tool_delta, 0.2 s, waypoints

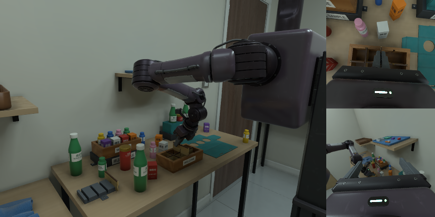R 373 15 1148, -97 7 -23, -23 9 97, 110. L 79 372 931, -37 84 40, 73 0 68, 3. Base. Camera 458, 1 20 98, 100 -3 0

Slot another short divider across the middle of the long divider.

L497499504500500500497 B500500500
